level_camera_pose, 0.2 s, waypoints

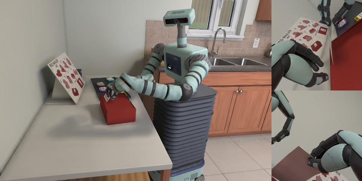R -91 388 1071, -80 53 -27, -51 -85 -17, 0, tips 13 36 103, 18 44 105, 4 46 104. L -115 416 962, -21 94 28, 57 35 -75, 14, tips 12 -26 105, 17 -52 106, 4 -52 105. Base. Camera 1359, 2 36 93, 100 -5 0
R477597518420553473449415483000t500500500i500500500m500500500 L471604490479594528557535425014t500500500i500500500m500500500 B500500500

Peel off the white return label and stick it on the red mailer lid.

R479600518419553474449415483000t503511496i498491496m500497499 L471604491480594528557535425014
